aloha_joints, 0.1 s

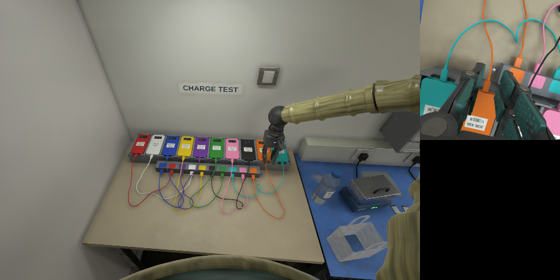R joints 109 53 38 97 -75 -57 48, 694 -415 928, -13 3 -99, 27 96 0, 27. Torso joints 824. Base. Camera 130 -18 1676, 70 -14 -70, -19 -98 0
[1.894, 0.917, 0.656, 1.701, -1.303, -0.990, 0.840, 0.24, 0.824, 0.000, 0.000, 0.000]

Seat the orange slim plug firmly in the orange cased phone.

[1.879, 0.912, 0.652, 1.700, -1.324, -0.972, 0.855, 0.24, 0.825, 0.000, 0.000, 0.000]
